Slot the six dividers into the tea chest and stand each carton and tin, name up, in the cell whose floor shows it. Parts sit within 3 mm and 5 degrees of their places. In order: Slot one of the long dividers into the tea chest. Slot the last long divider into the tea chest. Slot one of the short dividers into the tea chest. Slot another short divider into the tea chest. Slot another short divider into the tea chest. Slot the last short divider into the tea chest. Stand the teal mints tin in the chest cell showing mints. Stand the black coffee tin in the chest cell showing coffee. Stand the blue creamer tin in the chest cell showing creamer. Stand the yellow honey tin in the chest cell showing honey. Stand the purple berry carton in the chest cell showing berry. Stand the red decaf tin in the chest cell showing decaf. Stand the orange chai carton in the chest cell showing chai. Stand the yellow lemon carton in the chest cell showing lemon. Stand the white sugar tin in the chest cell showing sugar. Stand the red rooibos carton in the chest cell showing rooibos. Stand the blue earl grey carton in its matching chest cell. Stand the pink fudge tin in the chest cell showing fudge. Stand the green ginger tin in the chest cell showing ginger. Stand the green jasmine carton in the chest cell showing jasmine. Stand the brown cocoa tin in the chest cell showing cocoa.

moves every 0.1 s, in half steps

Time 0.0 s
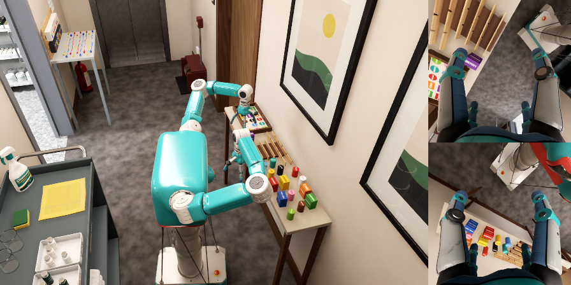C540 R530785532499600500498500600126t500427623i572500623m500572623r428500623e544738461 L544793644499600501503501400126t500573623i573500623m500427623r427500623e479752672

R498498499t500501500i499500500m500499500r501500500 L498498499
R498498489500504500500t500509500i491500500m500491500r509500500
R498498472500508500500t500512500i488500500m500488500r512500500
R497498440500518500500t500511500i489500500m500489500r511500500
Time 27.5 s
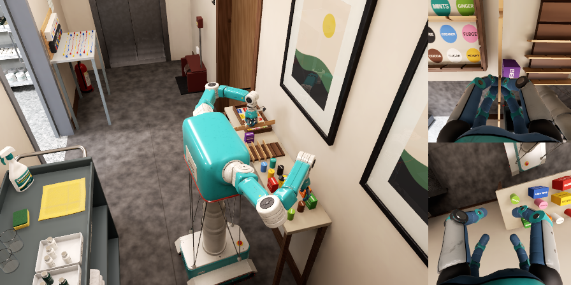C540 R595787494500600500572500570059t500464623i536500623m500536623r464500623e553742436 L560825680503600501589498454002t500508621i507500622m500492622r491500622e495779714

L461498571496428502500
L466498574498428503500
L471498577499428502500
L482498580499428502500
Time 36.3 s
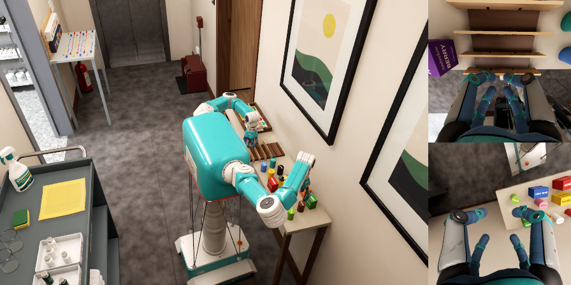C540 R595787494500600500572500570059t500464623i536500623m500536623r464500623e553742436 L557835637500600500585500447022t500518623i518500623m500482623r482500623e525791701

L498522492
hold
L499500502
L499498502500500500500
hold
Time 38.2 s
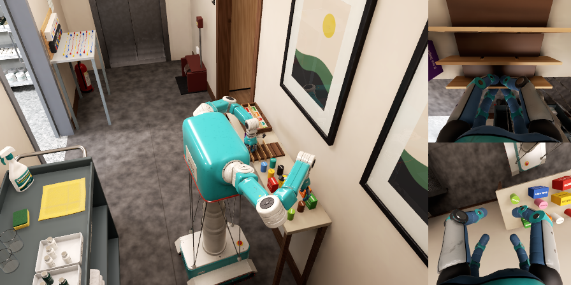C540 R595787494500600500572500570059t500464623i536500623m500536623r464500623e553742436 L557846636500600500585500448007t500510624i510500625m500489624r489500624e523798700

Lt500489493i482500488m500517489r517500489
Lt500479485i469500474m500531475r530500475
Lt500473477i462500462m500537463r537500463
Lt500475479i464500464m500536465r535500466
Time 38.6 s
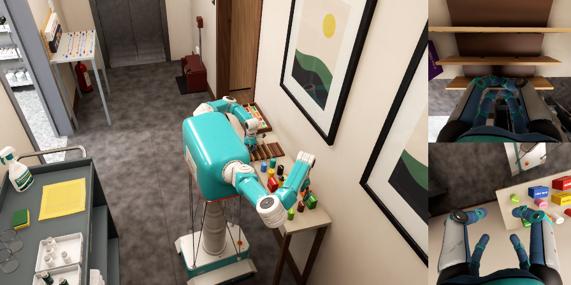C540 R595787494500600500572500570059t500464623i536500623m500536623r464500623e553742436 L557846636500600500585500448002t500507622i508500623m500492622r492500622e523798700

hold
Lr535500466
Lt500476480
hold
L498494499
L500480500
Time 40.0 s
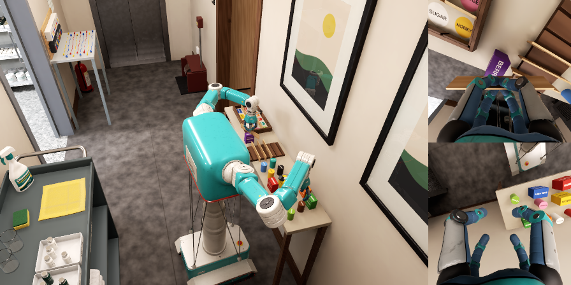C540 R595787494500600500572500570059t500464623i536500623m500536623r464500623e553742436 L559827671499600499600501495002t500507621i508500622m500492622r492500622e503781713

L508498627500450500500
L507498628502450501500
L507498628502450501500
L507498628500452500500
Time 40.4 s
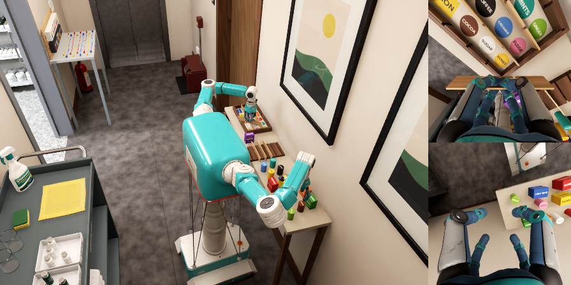C540 R595787494500600500572500570059t500464623i536500623m500536623r464500623e553742436 L560827700499600499595501533002t500507621i508500622m500492622r492500622e491775715

L507498628500452500500
L507498628502450501500
L508498627502450501500
L508500627502450501500
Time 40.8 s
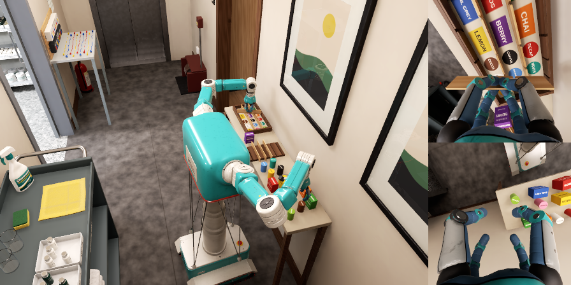C540 R595787494500600500572500570059t500464623i536500623m500536623r464500623e553742436 L562827728498600499576502565002t500507621i508500622m500492622r492500622e491775715

L507504628502452501500
L505514613502456501500
L506524591503464499500
L504528554503478499500
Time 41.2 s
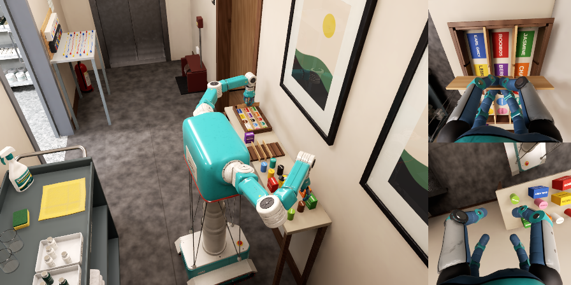C540 R595787494500600500572500570059t500464623i536500623m500536623r464500623e553742436 L563831751498600499553502585002t500507621i508500622m500492622r492500622e501778713

L501526523
L500516507
hold
hold
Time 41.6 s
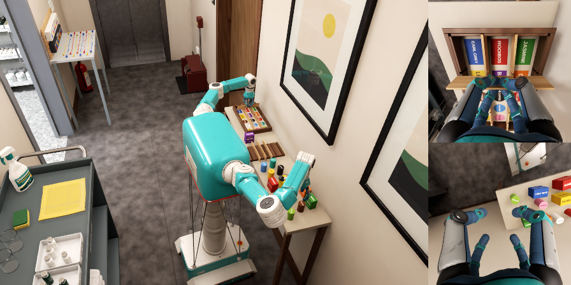C540 R595787494500600500572500570059t500464623i536500623m500536623r464500623e553742436 L563835753498600500551501586002t500507621i508500622m500492622r492500622e504780713

hold
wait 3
L497496501499500502500
L497496501496500502500
L499498502495500504500
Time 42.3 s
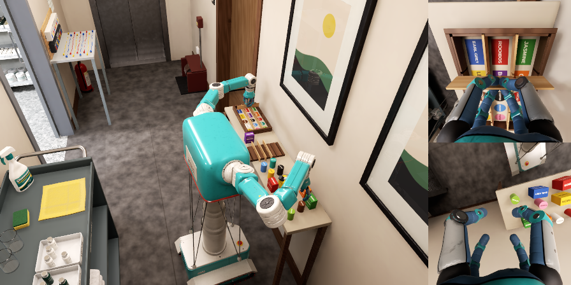C540 R595787494500600500572500570059t500464623i536500623m500536623r464500623e553742436 L563834753497600498551503586002t500507621i508500622m500492622r492500622e505780712

L499498502495500504500
L499498502498500503500
L499502502
L499504502500498500500
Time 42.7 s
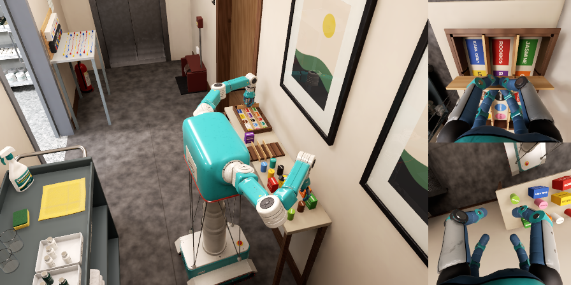C540 R595787494500600500572500570059t500464623i536500623m500536623r464500623e553742436 L563835753495600496551506586002t500507621i508500622m500492622r492500622e508780711

L500506500t500477481i464499464m501536465r535499466
L498508499
L497508501
L498506499
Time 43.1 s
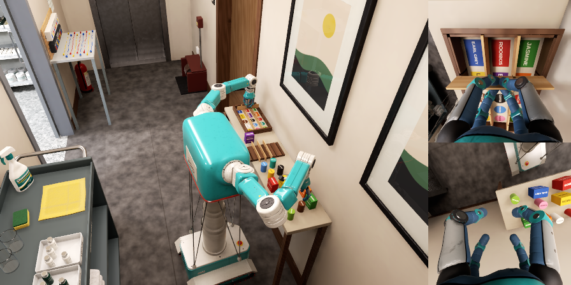C540 R595787494500600500572500570059t500464623i536500623m500536623r464500623e553742436 L563837753495600496551506586002t500507621i508500622m500492622r492500622e508781711

hold
L498500496500502500500
L498500496
L499500497500502500500
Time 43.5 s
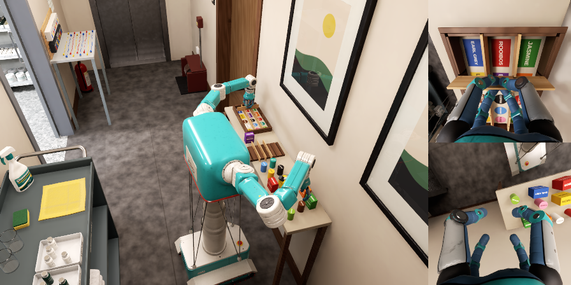C540 R595787494500600500572500570059t500464623i536500623m500536623r464500623e553742436 L562838753495600496551506586002t500507621i508500622m500492622r492500622e507781711

L499500497500502500500
L501500498500500500500
L501502498500496500500
L503504499
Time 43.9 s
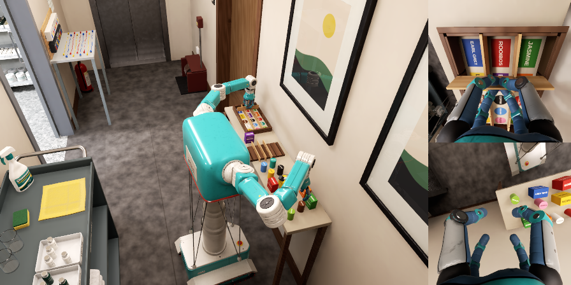C540 R595787494500600500572500570059t500464623i536500623m500536623r464500623e553742436 L563838753495600496551506586002t500507621i508500622m500492622r492500622e507781711

L502502501498502499500
L501500503498506499500i464499464m501536465r535499467
L499500504500506500500i464499464m501536465r535499467
L499502504500506500500i464499464m501536465r535499467
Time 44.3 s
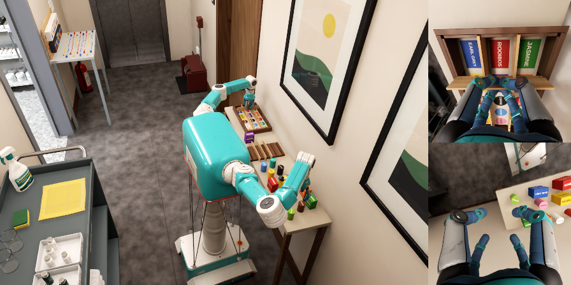C540 R595787494500600500572500570059t500464623i536500623m500536623r464500623e553742436 L563839753495600496553507584002t500507621i508500622m500492622r492500622e509782711

Li464499464m501536465r535499467
L499500502501500498500i464499464m501536465r535499467
L498504499502496497500i464499464m501536464r535499467
L497506498503494495500i464499464m501536464r535499467
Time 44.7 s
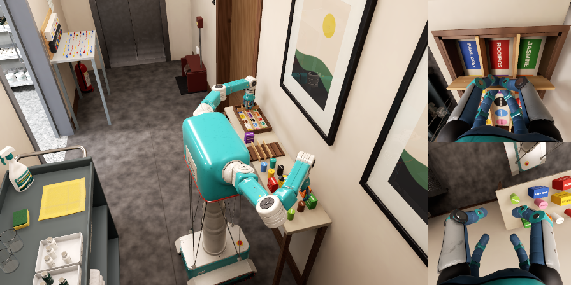C540 R595787494500600500572500570059t500464623i536500623m500536623r464500623e553742436 L563840753496600496553506584002t500507621i508500622m500492622r492500622e508782711

L497506498501496496500i464499464m501536465r535499467
L497508498499498497500i464499464m501536465r535499467
L498508499i464499464m501536464r535498466
L498508499t501477482i464499464m501536464r535498466
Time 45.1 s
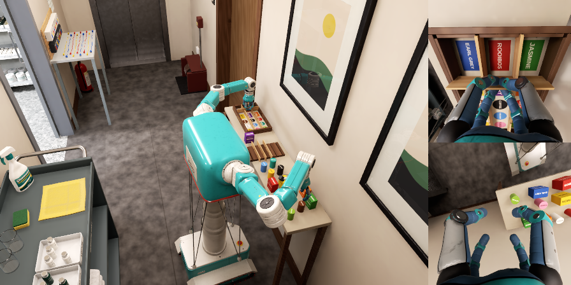C540 R595787494500600500572500570059t500464623i536500623m500536623r464500623e553742436 L563842753498600497552504585002t500507621i508500622m500492622r492500622e506783712

L498508499i464499464m501536464r535498466
L498508499i464498464m501536464r535498466
L500506500i464498464m501536464r535498466
L500504500i464498464m501536464r535498466
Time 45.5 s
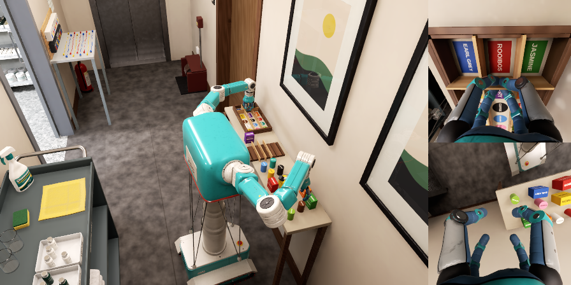C540 R595787494500600500572500570059t500464623i536500623m500536623r464500623e553742436 L562845753498600496552504585002t500507621i508500622m500492622r492500622e506784711

Li464498464m501536464r535498466
Li464498464m501536464r535498466
L498498499i464498464m501536464r535498466
Li464498464m501536464r535498466
Lt500488492i478499485m501522485r521499486
Lt500500501i499500500m500501500r501500500
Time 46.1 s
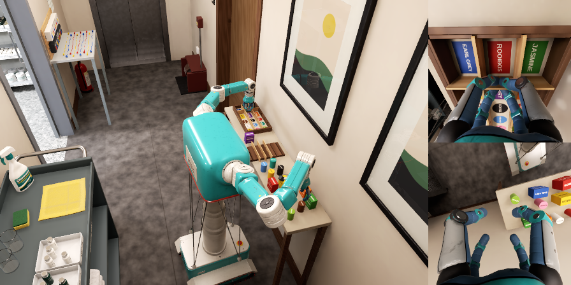C540 R595787494500600500572500570059t500464623i536500623m500536623r464500623e553742436 L562845753498600497552504585003t500508622i508500623m500491622r492500622e506784711

Lt500501500i501500500m500499500r499500500
Lt500502500i503500500m500497500r497500500
Lt500503499i503500499m500497499r497500499
Lt500506500i508500500m500494500r494500500
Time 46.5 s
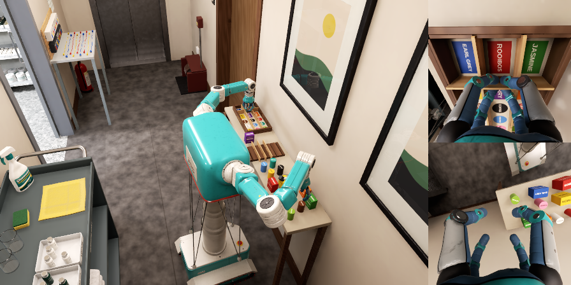C540 R595787494500600500572500570059t500464623i536500623m500536623r464500623e553742436 L563845753498600496552504585010t500511622i511500623m500488623r488500622e506784711

L498498499501500498500t500508500i508500500m500493500r493500500
Lt500506501r493500501
Lt500503501i506500501r492500502
Li507500502m500494502r490500502
L498490499m500493503r489500503
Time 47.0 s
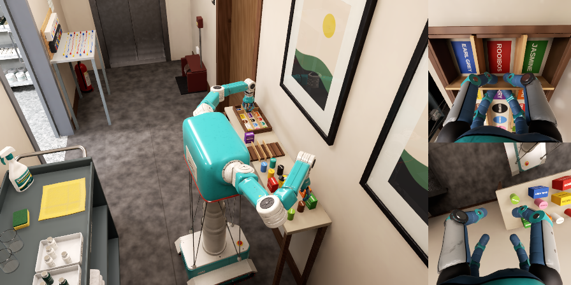C540 R595787494500600500572500570059t500464623i536500623m500536623r464500623e553742436 L563845753499600497552503585018t500518623i514500621m500486621r487500621e505784711

L499474497i508500503m500492503
L499452480500506500500i508500503m500493502r489500503
L501434452501520498500i502500501m500499500r499500501
L500438422501534498500i498500499m500502499r504500499
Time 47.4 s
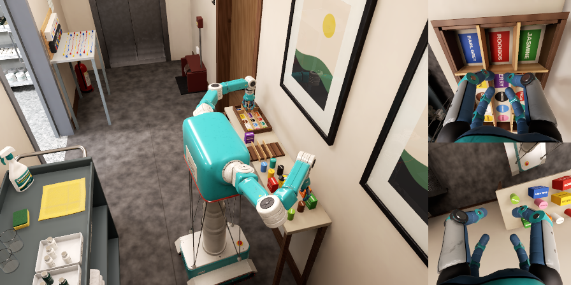C540 R595787494500600500572500570059t500464623i536500623m500536623r464500623e553742436 L563836748499600497558503581025t500518623i521500624m500479624r477500624e501780713

L501460396501544498500i497500499m500503499r505500499
L502484380498548499500
L504494374498550499500r502500500
L502496376499550497500
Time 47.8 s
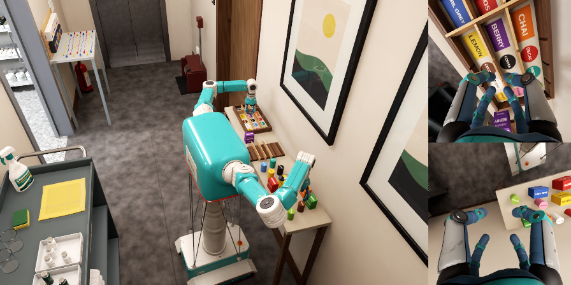C540 R595787494500600500572500570059t500464623i536500623m500536623r464500623e553742436 L564831723499600498583502556023t500518623i518500623m500482623r482500623e493777715

L502496376499548497500
L502498376500548500500
L502498376500548500500
L504498377499548497500
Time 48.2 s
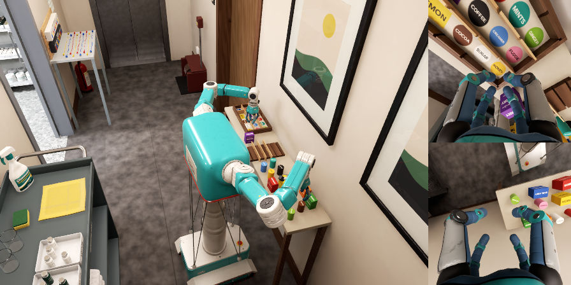C540 R595787494500600500572500570059t500464623i536500623m500536623r464500623e553742436 L564831696499600499597501523023t500518623i518500623m500482623r482500623e495779714

L503496379499548497500
L501496377500548500500
L503498379500548500500
L503498379500548500500
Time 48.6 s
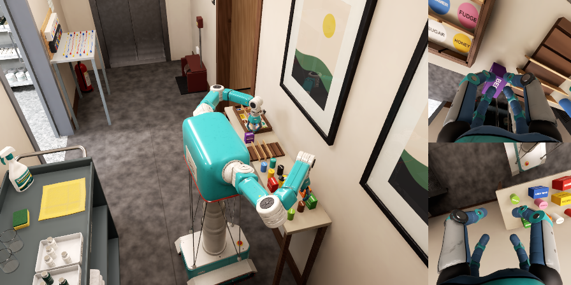C540 R595787494500600500572500570059t500464623i536500623m500536623r464500623e553742436 L565831669500600499599500486023t500518623i518500623m500482623r482500623e507784711

L501498377501548498500
L501504385501546498500
L503514400500540500500
L501522428500530500500
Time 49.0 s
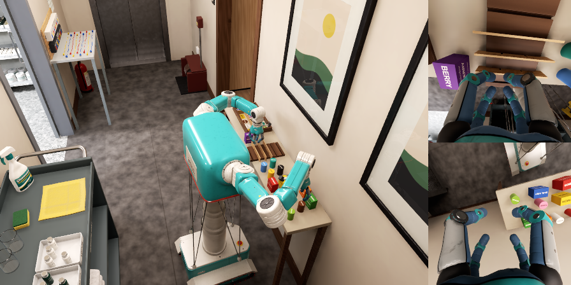C540 R595787494500600500572500570059t500464623i536500623m500536623r464500623e553742436 L566832646500600500590500456023t500518623i518500623m500482623r482500623e525790702

L500524461
L499518484
L501508496
hold
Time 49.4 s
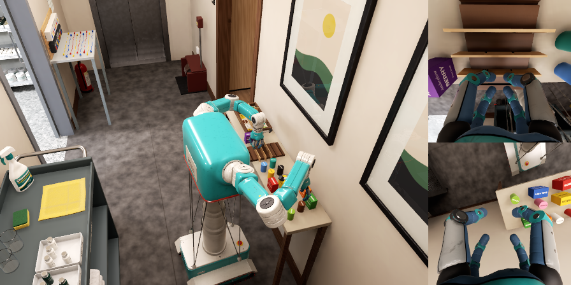C540 R595787494500600500572500570059t500464623i536500623m500536623r464500623e553742436 L567837639500600500585500448023t500518623i518500623m500482623r482500623e528793699

hold
hold
L497498501500502500500
hold
hold
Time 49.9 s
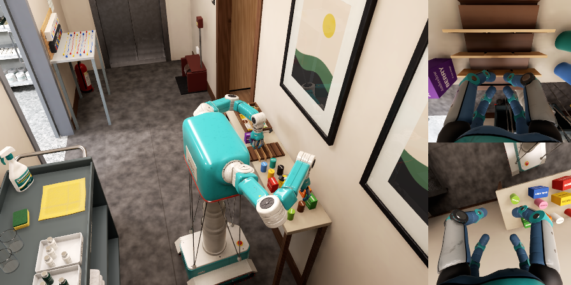C540 R595787494500600500572500570059t500464623i536500623m500536623r464500623e553742436 L567837639500600500585500447023t500518623i518500623m500482623r482500623e528793699

hold
L497514501
L497532501500502500500
L498538499
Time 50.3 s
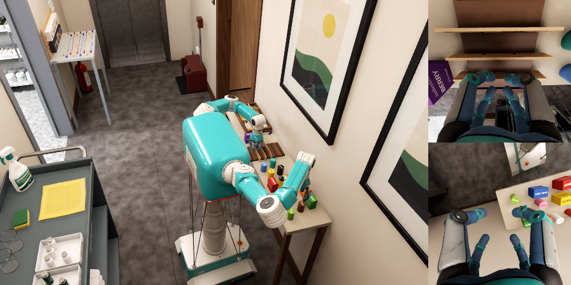C540 R595787494500600500572500570059t500464623i536500623m500536623r464500623e553742436 L566842639500600500584500446023t500518623i518500623m500482623r482500623e527795699

L500530500t500496500i496500500m500504500r504500500
L500516500t500495500i495500500m500505500r505500500
Lt500495500i495500500m500505500r505500500
Lt500495500i495500500m500505500r506500500
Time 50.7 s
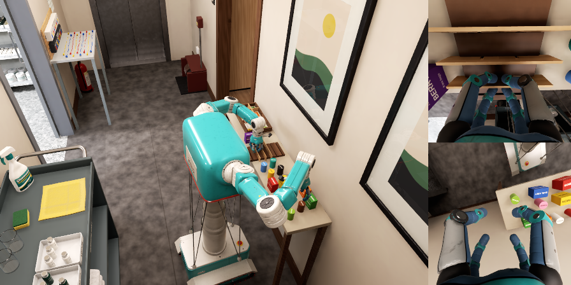C540 R595787494500600500572500570059t500464623i536500623m500536623r464500623e553742436 L566846639500600500584500446013t500513623i514500623m500486623r487500623e526797698

Lt500495500i495500500m500505500r505500500
Lt500495500i495500500m500505500r506500500
Lt500500499i494500500m500506500r502500500
Lt500498499i498500499m500503499r503500499
Lt500487492i482500488m500518488r519500487
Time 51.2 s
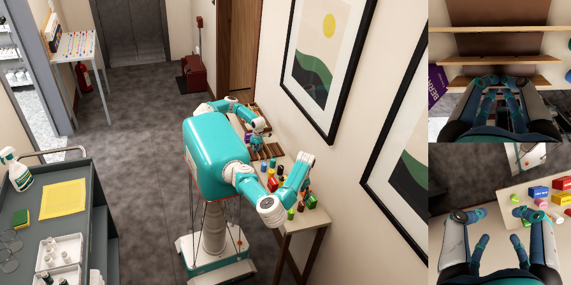C540 R595787494500600500572500570059t500464623i536500623m500536623r464500623e553742436 L566846639500600500584500446008t500511623i510500624m500490625r489500624e526797698

Lt500476484i469500474m500531474r532500473
Lt500472477i463500463m500537463r538500462
Lt500473478i464500465m500536465r536500465
hold
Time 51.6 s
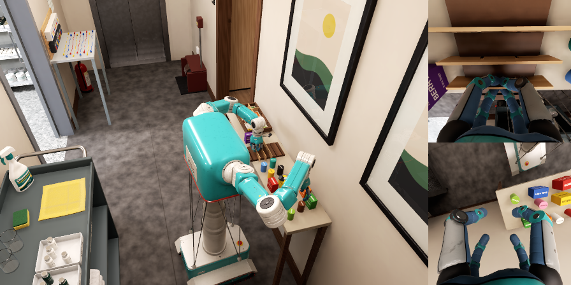C540 R595787494500600500572500570059t500464623i536500623m500536623r464500623e553742436 L566846639500600500584500446002t500507622i508500622m500492622r492500622e526797698

Lt500474479
hold
L498496499
L497482501
L498460503500498500500
L493430517500490500500
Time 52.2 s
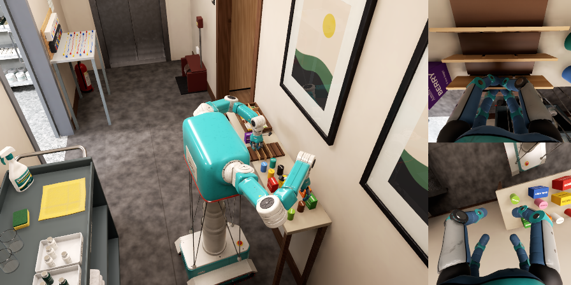C540 R595787494500600500572500570059t500464623i536500623m500536623r464500623e553742436 L566842639500600500585500447002t500507622i508500622m500492622r492500622e527795699

L485412536500478500500e484434530
L474430567500462500500e446426550
L467460598499448502500e411438556
L469484617499440502500e393458550
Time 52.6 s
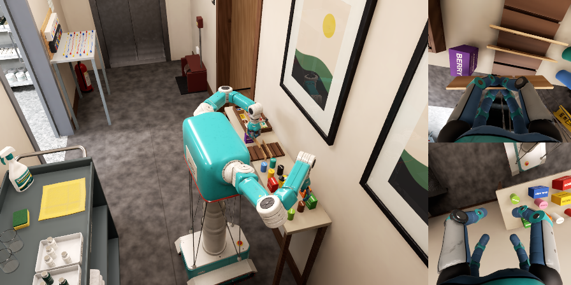C540 R595787494500600500572500570059t500464623i536500623m500536623r464500623e553742436 L561828653500600500596500472002t500507622i508500622m500492622r492500622e515781708

L479494623499440502500
L489498626501442503500
L495498628502442501500
L501498626502440501500
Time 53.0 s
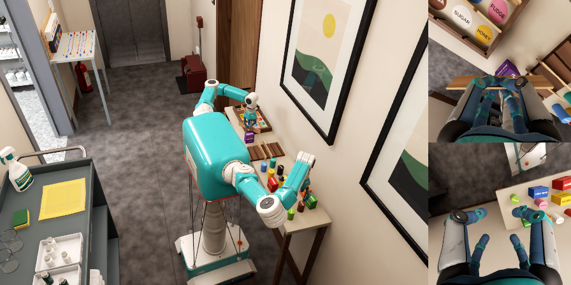C540 R595787494500600500572500570059t500464623i536500623m500536623r464500623e553742436 L558827681499600500599501517002t500507622i508500622m500492622r492500622e495774715

L504498626502440501500
L509498625502442501500
L515498624500442500500
L523498622500442500500
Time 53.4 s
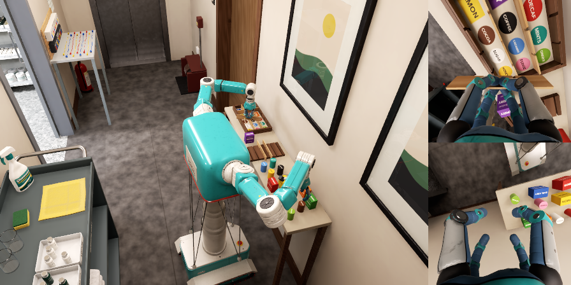C540 R595787494500600500572500570059t500464623i536500623m500536623r464500623e553742436 L560827709499600499581502559002t500507622i508500622m500492622r492500622e489772715

L530502620502444501500
L533514605502450501500
L527526584502460501500
L517528550503480499500
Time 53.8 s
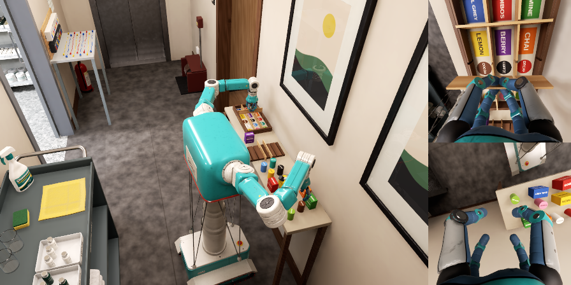C540 R595787494500600500572500570059t500464623i536500623m500536623r464500623e553742436 L566830732498600499553502585002t500507622i508500622m500492622r492500622e497776714

L506526519503494499500
L501516503
L500504500
hold
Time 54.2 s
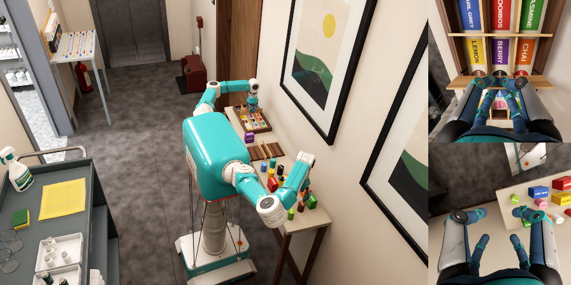C540 R595787494500600500572500570059t500464623i536500623m500536623r464500623e553742436 L567834735498600500551501586002t500507622i508500622m500492622r492500622e499778714

hold
Lt500475480i464500464m500536464
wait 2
L500496500497500501500
L499496502496500502500
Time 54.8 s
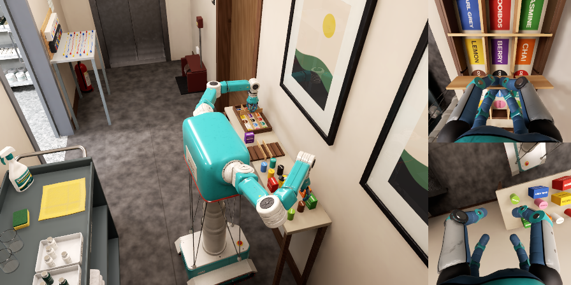C540 R595787494500600500572500570059t500464623i536500623m500536623r464500623e553742436 L567834735498600499551502586002t500507622i508500622m500492622r492500622e499778714

L501498503496502502500
L501498503495502504500
L499500502
L500502500
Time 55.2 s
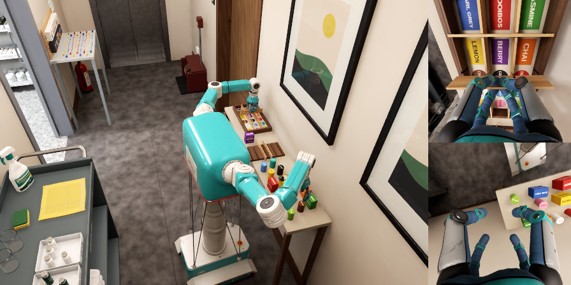C540 R595787494500600500572500570059t500464623i536500623m500536623r464500623e553742436 L567835735496600496552505585002t500507622i508500622m500492622r492500622e502778713

L498504499
L497506501500498500500
L497508501
L499508502
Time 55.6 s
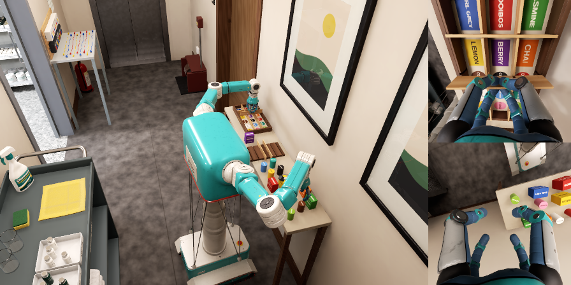C540 R595787494500600500572500570059t500464623i536500623m500536623r464500623e553742436 L567836735496600496551506586002t500507622i508500622m500492622r492500622e502779713

L498506499
L498502496500502500500
L499500494
L501500496500504500500
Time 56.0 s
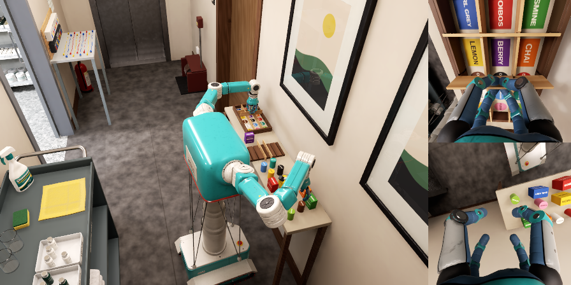C540 R595787494500600500572500570059t500464623i536500623m500536623r464500623e553742436 L567838735496600496552505585002t500507622i508500622m500492622r492500622e501780713

hold
L499500497i464501463r535501466
L501502498
L501504498500496500500
